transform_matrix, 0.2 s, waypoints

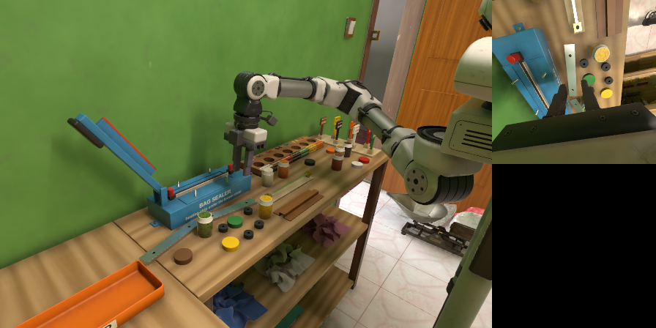R 660 195 131, 0 9 -100, -100 -1 0, 28. Base. Camera 149 743 495, 61 -67 -42, -73 -68 4
matrix: 0.012 -1.000 0.003 0.660 -0.996 -0.012 0.092 0.195 -0.092 -0.004 -0.996 0.131; gripper: 0.028
base: 0.000 0.000 0.000

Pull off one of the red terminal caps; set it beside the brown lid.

matrix: 0.012 -1.000 0.004 0.691 -0.992 -0.012 0.128 0.241 -0.128 -0.005 -0.992 0.131
